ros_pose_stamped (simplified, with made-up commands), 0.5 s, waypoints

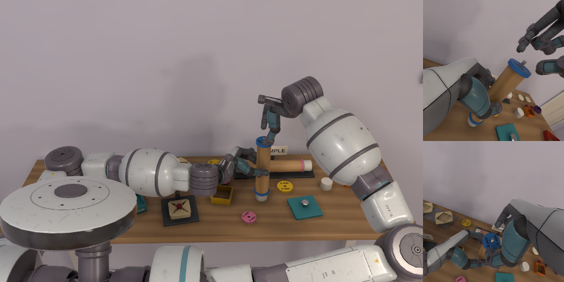R 657 -405 274, 2 26 -97, 100 0 2, 39, tips 22 17 144, 22 99 146, 9 55 93. L 656 -400 142, 17 -88 -45, -98 -18 -2, 36, tips 23 -29 153, 34 -85 154, 9 -86 154. Camera -388 -297 1015, 81 5 -59, 3 -100 -3
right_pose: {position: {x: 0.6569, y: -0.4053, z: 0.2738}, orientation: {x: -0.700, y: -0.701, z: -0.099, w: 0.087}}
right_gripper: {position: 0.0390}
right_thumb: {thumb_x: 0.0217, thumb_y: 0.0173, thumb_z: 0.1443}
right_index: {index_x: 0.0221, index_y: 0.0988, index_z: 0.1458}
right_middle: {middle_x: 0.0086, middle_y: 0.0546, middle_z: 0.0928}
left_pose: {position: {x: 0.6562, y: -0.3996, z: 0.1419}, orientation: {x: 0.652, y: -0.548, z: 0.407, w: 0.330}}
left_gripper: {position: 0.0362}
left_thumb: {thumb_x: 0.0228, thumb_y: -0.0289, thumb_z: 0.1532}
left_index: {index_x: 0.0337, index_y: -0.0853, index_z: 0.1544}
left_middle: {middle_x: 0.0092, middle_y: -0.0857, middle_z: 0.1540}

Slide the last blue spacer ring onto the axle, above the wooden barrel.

right_pose: {position: {x: 0.6571, y: -0.4056, z: 0.2956}, orientation: {x: -0.701, y: -0.701, z: -0.099, w: 0.087}}
right_gripper: {position: 0.0393}
right_thumb: {thumb_x: 0.0211, thumb_y: 0.0178, thumb_z: 0.1437}
right_index: {index_x: 0.0220, index_y: 0.0985, index_z: 0.1457}
right_middle: {middle_x: 0.0086, middle_y: 0.0547, middle_z: 0.0923}
left_pose: {position: {x: 0.6568, y: -0.3999, z: 0.1387}, orientation: {x: 0.653, y: -0.549, z: 0.405, w: 0.330}}
left_gripper: {position: 0.0213}
left_thumb: {thumb_x: 0.0218, thumb_y: -0.0659, thumb_z: 0.1412}
left_index: {index_x: 0.0314, index_y: -0.0670, index_z: 0.1493}
left_middle: {middle_x: 0.0080, middle_y: -0.0663, middle_z: 0.1469}
